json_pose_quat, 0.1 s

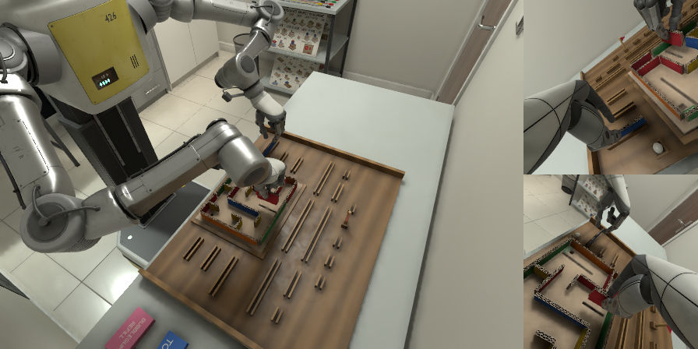R 633 -36 99, 4 -5 -100, -1 100 -5, 0, tips 17 43 134, 18 60 135, 7 49 68, -11 46 60. L 522 181 82, 0 -1 -100, -100 0 0, 7, tips 16 -34 134, 17 -67 136, 7 -48 80, -11 -44 71. Base. Camera 865 -427 698, -35 55 -76, 86 50 -3
{"right": {"position": [0.633, -0.036, 0.099], "rotation": [0.021, -0.004, 0.999, -0.027], "gripper": 0.000, "thumb": [0.017, 0.043, 0.134], "index": [0.018, 0.060, 0.135], "middle": [0.007, 0.049, 0.068], "ring": [-0.011, 0.046, 0.060]}, "left": {"position": [0.522, 0.181, 0.082], "rotation": [0.003, 0.707, -0.707, 0.003], "gripper": 0.007, "thumb": [0.016, -0.034, 0.134], "index": [0.017, -0.067, 0.136], "middle": [0.007, -0.048, 0.080], "ring": [-0.011, -0.044, 0.071]}, "base": [0.000, 0.000, 0.000]}

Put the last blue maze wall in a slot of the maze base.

{"right": {"thumb": [0.018, 0.055, 0.130], "index": [0.020, 0.049, 0.131], "ring": [-0.011, 0.045, 0.061]}, "left": {"position": [0.522, 0.181, 0.075], "rotation": [0.002, 0.707, -0.707, -0.001], "thumb": [0.016, -0.035, 0.134], "ring": [-0.011, -0.044, 0.070]}}
